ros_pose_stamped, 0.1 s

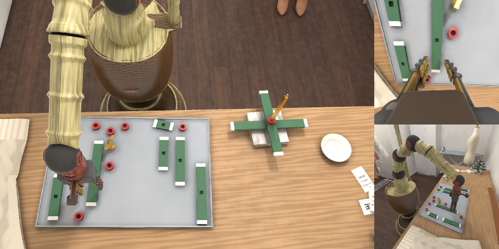R 685 -85 67, 0 -1 -100, -5 100 -1, 46. Base. Camera 954 174 1080, -43 5 -90, 3 100 4
pose: {position: {x: 0.6847, y: -0.0854, z: 0.0670}, orientation: {x: -0.025, y: 1.000, z: -0.003, w: 0.001}}
gripper: {position: 0.0459}
base: {forward: 0.0000, left: 0.0000, turn_left: 0.000}

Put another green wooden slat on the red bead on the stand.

pose: {position: {x: 0.6850, y: -0.0856, z: 0.0452}, orientation: {x: -0.020, y: 1.000, z: -0.001, w: 0.004}}
